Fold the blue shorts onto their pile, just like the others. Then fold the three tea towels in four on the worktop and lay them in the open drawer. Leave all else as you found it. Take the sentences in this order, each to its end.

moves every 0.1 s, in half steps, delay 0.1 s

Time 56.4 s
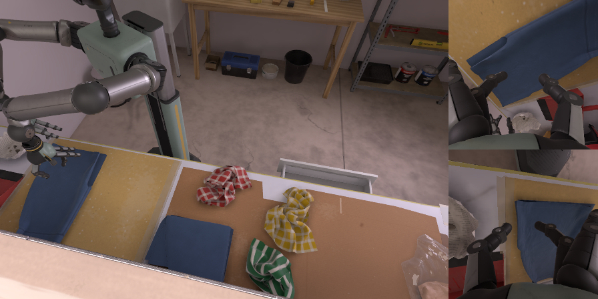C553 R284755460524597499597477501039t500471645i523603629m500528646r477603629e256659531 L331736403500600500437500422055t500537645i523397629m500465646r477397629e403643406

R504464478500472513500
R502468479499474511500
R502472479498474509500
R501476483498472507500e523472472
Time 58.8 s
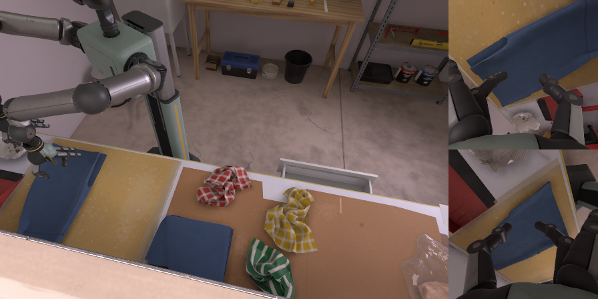C553 R284736441500600500561500580039t500471645i523603629m500528646r477603629e270640511 L333736402500600500439500420055t500537645i523397629m500465646r477397629e404643408

B508465550
B510457561
B512453567
B513452570
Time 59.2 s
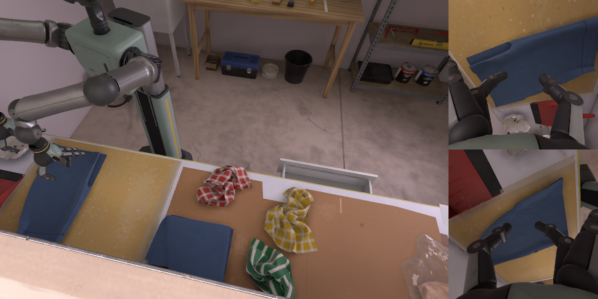C553 R284736430500600500546500589039t500471645i523603629m500528646r477603629e258640497 L339736401500600500454500411055t500537645i523397629m500465646r477397629e409643419

B513453570
B511457564
B510462557
B508469545
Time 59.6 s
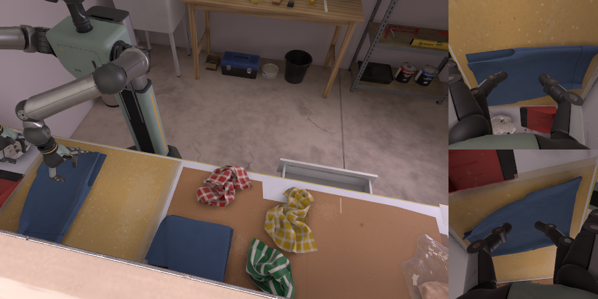C553 R287736419500600500529500596039t500471645i523603629m500528646r477603629e251640482 L346736400500600500471500404055t500537645i523397629m500465646r477397629e412643429

B505478532
B502489516
hold
hold
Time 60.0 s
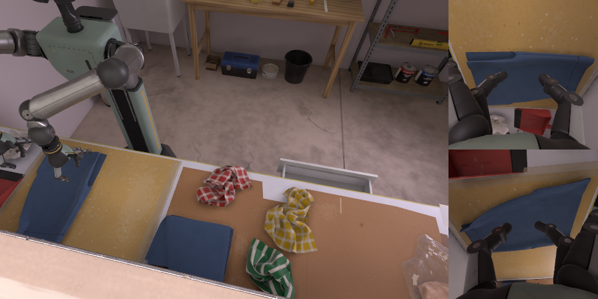C553 R289736414500600500521500598039t500471645i523603629m500528646r477603629e247640472 L349736401500600500479500402055t500537645i523397629m500465646r477397629e413643436

hold
hold
hold
hold
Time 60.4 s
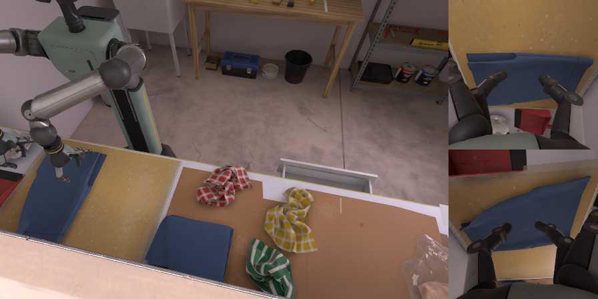C553 R290736415500600500521500598039t500471645i523603629m500528646r477603629e248640472 L350736401500600500478500402055t500537645i523397629m500465646r477397629e413642435

hold
hold
hold
Lt500503501i500502502m500497501r500502502
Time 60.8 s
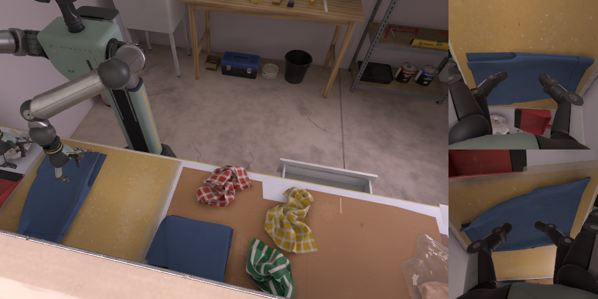C553 R290736415500600500522500598039t500471645i523603629m500528646r477603629e247640472 L350736401500600500478500402055t500537645i523397629m500465646r477397629e413643435

Lt500513503i500509507m500487503r500509507
Lt500524503i500517512m500476502r500518512
Lt500532500i500524514m500468499r500523514
Lt500529497i500520511m500477498r500520511
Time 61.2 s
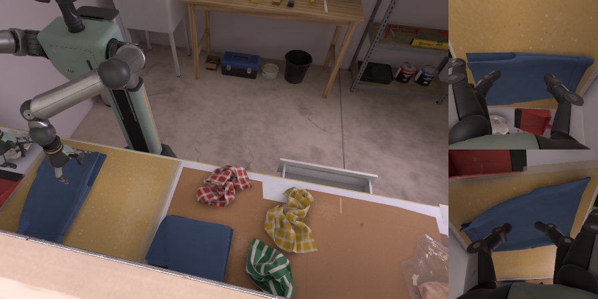C553 R290736415500600500522500598039t500471645i523603629m500528646r477603629e247640472 L350736401500600500478500402097t500557648i523413640m500442649r477413640e413643435

Lm500486498
Li500506503m500493499
Lm500496499
Lr500501500
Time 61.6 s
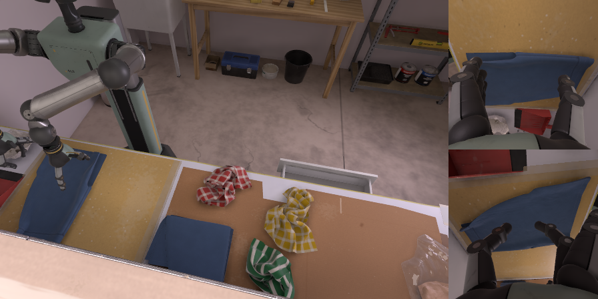C553 R290736415500600500521500598039t500471645i523603629m500528646r477603629e247640472 L350736401500600500478500402126t500574645i523425646m500427647r477425647e413643435

Rt500497501i500498501m500503501r500498501
Rt500486504i500491507m500514503r500491507
Rt500472504i500481513m500531504r500481513
Rt500461500i500476514m500535500r500476514
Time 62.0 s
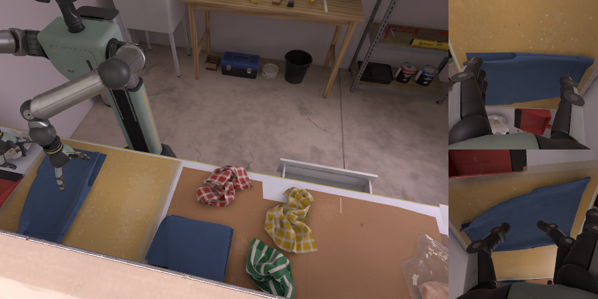C553 R290736415500600500521500598054t500464647i523598633m500536649r477597633e247640472 L350736401500600500478500402126t500576645i523426647m500426647r477426647e413643435

Rt500464496i500480511m500532497r500480511
Rt500477496i500488506
hold
Rt500495498
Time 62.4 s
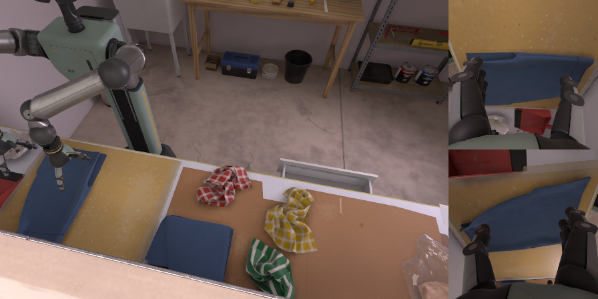C553 R290736415500600500521500598126t500427646i523575646m500572647r477576646e247640472 L350736401500600500478500402126t500576645i523426647m500426647r477426647e413643435

Rt500498499 Lt500499500
R501500502t500502499i500496500m500497499r500495500 L501500502t500496500i500504500m500504500r500504500
R501504502t500506500i500492500m500493500r500492500 L499504502t500492500i500508500m500507500r500508500
R501510502t500509500i500490500m500491500r500490500 L497508503t500490500i500510500m500509500r500510500
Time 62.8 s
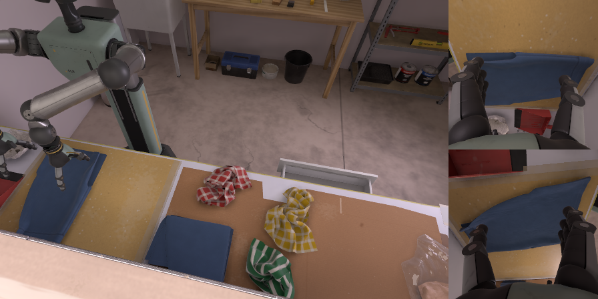C553 R290736415500600500521500598126t500427645i523572647m500571647r477571647e247640472 L350736401500600500478500402126t500573645i523428647m500429647r477429647e413643435

R501512502t500511500i500490500m500490500r500490500 L497512503t500489500i500510500m500510500r500510500
R500516500t500509500i500490500m500490500r500490500 L495516504t500491500i500510500m500510500r500510500
R500520500t500507500i500489500m500489500r500489500 L494520502t500492500i500511500m500511500r500510500
R501524502t500506500i500489500m500489500r500489500 L492522502t500494500i500511500m500511500r500511500
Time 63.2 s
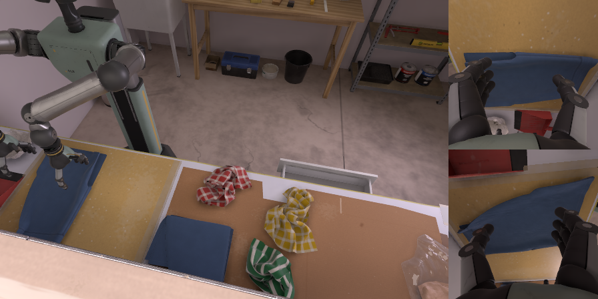C553 R290741414500600500521500598100t500439646i523557647m500557647r477557647e247642471 L349740401500600500478500402100t500561645i523443647m500443647r477443647e412645434

R500526500t500506499i500489500m500489500r500489500 L493526504t500494500i500511500m500511500r500511500
R502526499t500507499i500489500m500489500r500489500 L493528504t500493500i500511500m500511500r500511500
R502528499t500508499i500489500m500489500r500489500 L494528502t500492500i500511500m500511500r500511500
R501528502t500509500i500496500m500496500r500495500 L495526504t500491500i500504500m500504500r500505500
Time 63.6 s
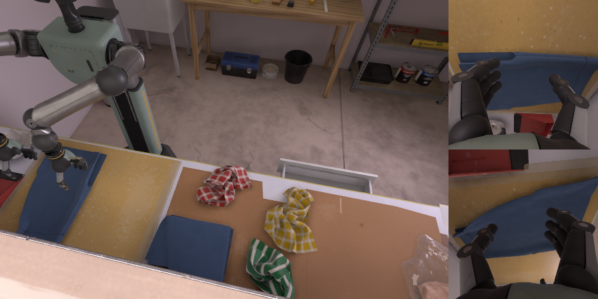C553 R290746414500600500522500598082t500445645i523545647m500545647r477545647e247645469 L347746401500600500478500402083t500555645i523455647m500455647r477455647e410648433

R501528502t500509500i500496500m500496500r500495500 L495526504t500491500i500504500m500504500r500505500
R502526501t500510500i500497500 L495526504t500490500i500503500m500503500
R502526501t500501500i500498500r500498500 L495528504t500500499i500502500m500502500r500502500
R501528502t500509499i500493499m500493499r500493499 L495528504t500492499i500507499m500507499r500507499
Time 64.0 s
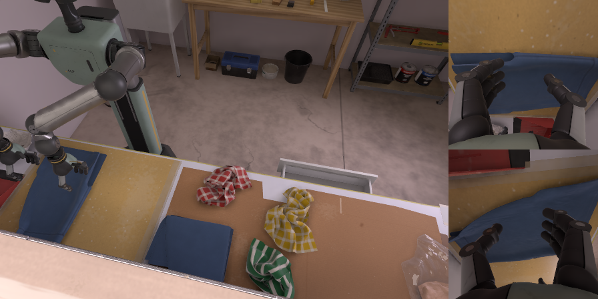C553 R290752413500600500522500598068t500455645i523540647m500540647r477540647e248649467 L346752401500600500479500402068t500545646i523460647m500460647r477460647e409651431

R500526500t500500499i500499500m500499500r500499500 L495526504t500500499i500501500m500501500r500501500
R500528500t500503500r500501500 L497526503t500497500
R501528502t500502500i500502500m500502500 L497526503t500498500i500498500m500498500
R501526502 L499528502
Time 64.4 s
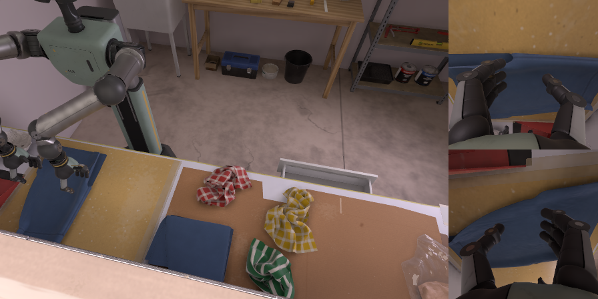C553 R290759413500600500522500598063t500457645i523538647m500538647r477538647e248653466 L345759401500600500478500402064t500543645i523462647m500462647r477462647e407655430

R502526501 L499528502t500498500r500499500
R502528501e510512491 L499528502
R501528502e508514491 L497528503
R501526502 L499528502
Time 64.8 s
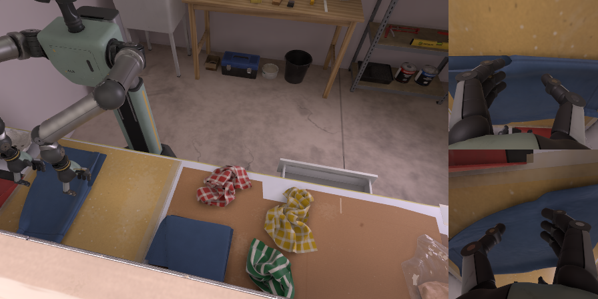C553 R290765413500600500522500598062t500459645i523539647m500539647r477539647e249656464 L344765401500600500478500402063t500541645i523461647m500461647r477461647e406659429

R501528502 L499528504
R501526502 L499524504e489514497
R501524502 L499524502e489512497
R501518502 L499520502
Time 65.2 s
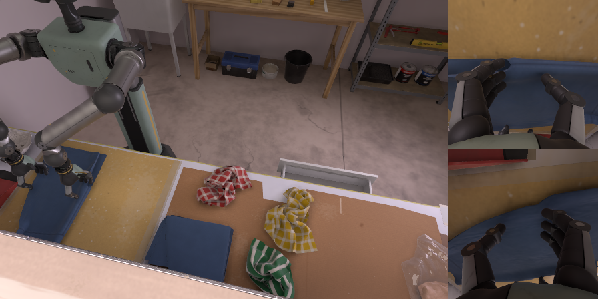C553 R290772413500600500522500598062t500459645i523539647m500539647r477539647e250661462 L344772402500600500478500402062t500541645i523461647m500461647r477461647e404663428

R501516502e499518496 L499516504
R501512502e497524497 L501512504
R501508502e495524497 L501510502
Re499520496
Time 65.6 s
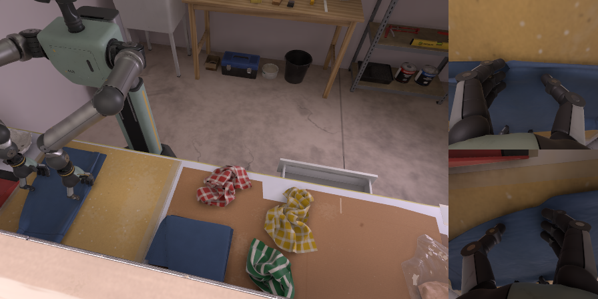C553 R290775413500600500522500598062t500459645i523539647m500539647r477539647e249665462 L344776402500600500478500402062t500541645i523461647m500461647r477461647e403665427

R501502502
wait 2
L501500502
hold
R501502504i500501500 L501500502
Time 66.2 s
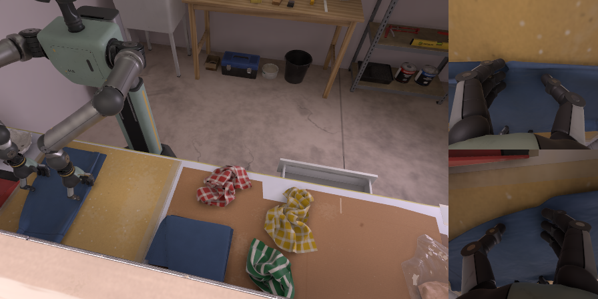C553 R290776413500600500522500598062t500459645i523539647m500539647r477539647e248666462 L344776402500600500478500402062t500541645i523461647m500461647r477461647e403665427

R501504504 L501502502
R501506502 L501504502
R501506502m500501500 L501504502r500499500
hold
Lm500499500
R501506504498500501500 Lt500499500
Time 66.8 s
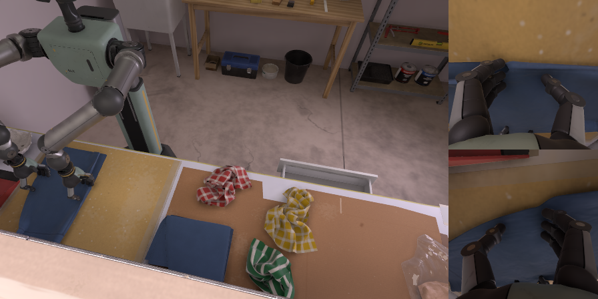C553 R290776412500600501521499598062t500459645i523539646m500539646r477539646e248666462 L344776402500600500478500402062t500541645i523461647m500461646r477461646e403666427

Rt500500501
Rm500500501
Rt500502500i500498500m500498500r500498500 Lt500498500i500502500m500502500r500502500
Rt500505500i500495500m500495500r500495500 Lt500495500i500505500m500505500r500505500
hold
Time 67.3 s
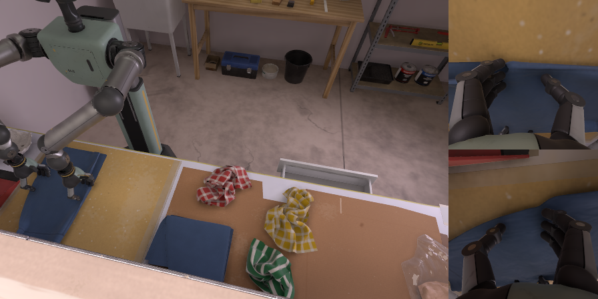C553 R290776413500600500521500598061t500460645i523538646m500539646r477539646e248666462 L344776402500600500478500402062t500541645i523462647m500461646r477462646e403666427

Ri500495500m500495500r500495500 Lt500495500i500505500m500505500r500505500
Rt500505499i500495500m500495500r500495500 Lt500495500i500505500m500505500r500505500
Rt500505499i500495500m500495500 Lt500495500i500505500m500505500r500505500
Ri500495500r500495500 Lt500495500i500505500m500505500r500505500
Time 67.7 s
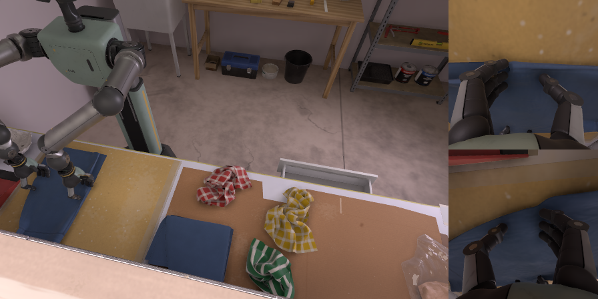C553 R290776413500600500521500598052t500464645i523534646m500534646r477535646e248666462 L344776402500600500478500402052t500536645i523468647m500467646r477466646e403666427

Rt500505500i500495500m500495500 Lt500495500i500505500m500505500r500505500
Rr500495500 Lt500495500i500505500m500505500r500505500
R498506501t500504500i500495500m500496500 Lt500495500i500505500m500505500r500505500
Rt500504500m500495500r500496500 Lt500494500i500506500m500505500r500505500
